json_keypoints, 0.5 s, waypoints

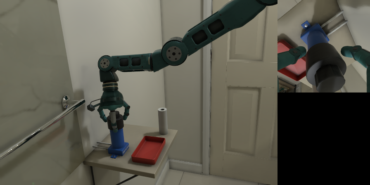R 618 86 144, 12 -24 -96, 43 -87 26, 73, tips 0 -45 152, 39 22 153, -39 22 152. Base. Camera 124 935 618, 38 -86 -34, -92 -38 -8
{"arm": {"points": [604.4, 114.4, 259.3, 598.7, 126.1, 131.3, 638.2, 45.8, 155.8], "thumb": [0.0, -45.1, 152.0], "index": [38.6, 22.3, 152.6], "middle": [-38.5, 22.3, 152.1]}, "base": [0.0, 0.0, 0.000]}

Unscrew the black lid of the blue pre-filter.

{"arm": {"points": [610.1, 115.4, 258.9, 606.6, 128.5, 130.9, 630.5, 42.0, 155.1], "thumb": [0.0, -44.1, 152.5], "index": [37.4, 21.6, 152.6], "middle": [-37.7, 21.8, 152.7]}, "base": [-0.1, 0.0, 0.000]}
